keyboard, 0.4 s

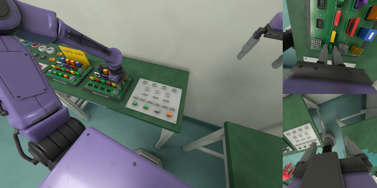R 405 220 304, 0 100 0, 89 0 -46, 94. L -133 500 415, 0 100 -1, 34 0 94, 18. Camera 541, 0 82 58, 100 0 0

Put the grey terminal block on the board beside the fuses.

L> d20 r26 s14
